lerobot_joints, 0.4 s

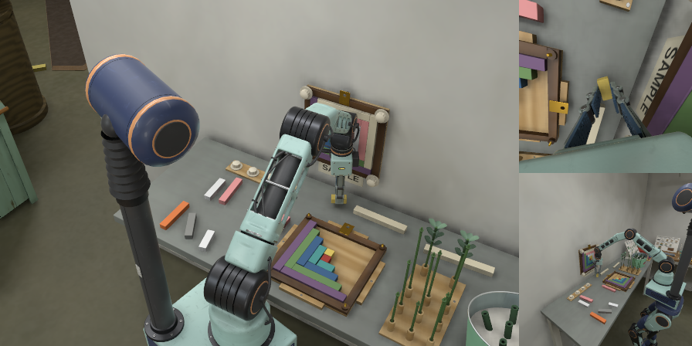R joints -13 51 5 75 -6 52 -109, 625 167 47, 5 0 -100, 78 62 4, 23. Torso joints 379. Base. Camera -426 -528 1205, 54 53 -65, 68 -73 -3
{"j1.pos": -12.9, "j2.pos": 51.0, "j3.pos": 5.2, "j4.pos": 75.0, "j5.pos": -6.2, "j6.pos": 51.6, "j7.pos": -108.8, "grip.pos": 16, "t1.pos": 379.2, "forward.pos": 0.0, "left.pos": 0.0, "turn_left.pos": 0.0}

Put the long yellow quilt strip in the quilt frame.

{"j1.pos": -15.2, "j2.pos": 39.4, "j3.pos": -1.7, "j4.pos": 87.9, "j5.pos": -0.6, "j6.pos": 51.0, "j7.pos": -83.1, "grip.pos": 10, "t1.pos": 379.1, "forward.pos": -0.2, "left.pos": -0.1, "turn_left.pos": 0.0}
